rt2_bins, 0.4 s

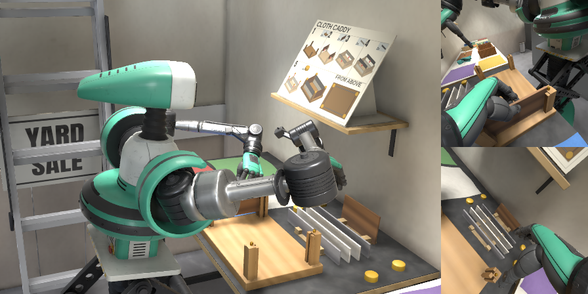R 511 -80 1044, 0 0 -100, 96 30 0, 96, tips 15 -12 123, 21 106 124, 4 106 125, -13 107 122, -28 104 102. L 386 208 939, -47 -6 -88, 14 98 -14, 0, tips 15 -40 124, 21 -55 126, 3 -53 125, -12 -51 121, -25 -49 109. Base. Camera -305 -1227 1660, 38 86 -34, 92 -40 2

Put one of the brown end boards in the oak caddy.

0 128 128 128 128 128 128 0 128 128 128 128 128 128 128 128 128 128 128 128 128 128 128 128 128 120 128 128 128 255 128 128 128 128 128 128 128 128 128 128 128 128 127 128 128 128 128 128
